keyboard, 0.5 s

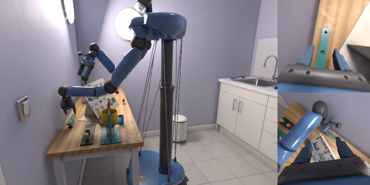R -422 174 1216, -39 87 -29, -82 -18 54, 70. L -544 463 1200, -9 88 46, 98 0 19, 56. Base. Camera 526, -1 25 97, 100 2 0

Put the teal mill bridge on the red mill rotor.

L> d1 f41 x13
